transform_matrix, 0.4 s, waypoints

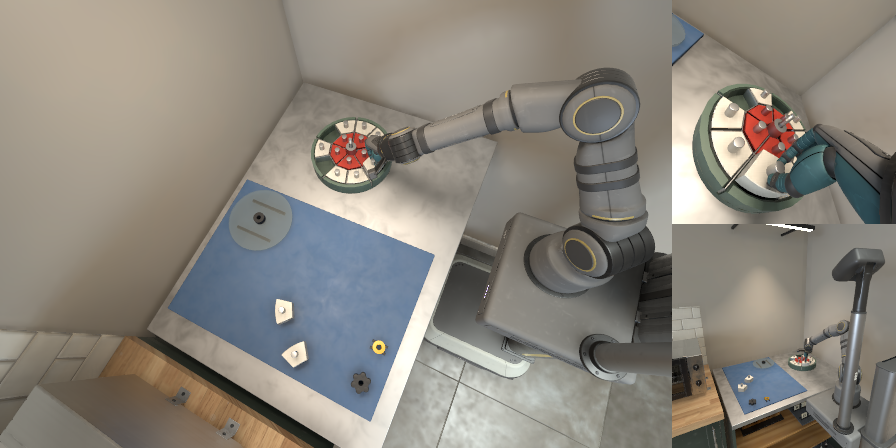R 559 -103 81, 0 1 -100, 80 -60 0, 3, tips 13 29 105, 13 52 105, 6 37 55. Base. Camera 374 345 855, 24 -28 -93, -90 -43 -10
matrix: 0.599 0.801 0.001 0.559 0.801 -0.599 0.006 -0.103 0.006 -0.003 -1.000 0.081; gripper: 0.003; thumb: 0.013 0.029 0.105; index: 0.013 0.052 0.105; middle: 0.006 0.037 0.055
base: 0.000 0.000 0.000

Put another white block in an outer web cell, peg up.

matrix: 0.599 0.801 0.002 0.558 0.801 -0.599 0.006 -0.103 0.006 -0.002 -1.000 0.069; gripper: 0.000; thumb: 0.013 0.035 0.103; index: 0.014 0.046 0.103; middle: 0.005 0.037 0.055
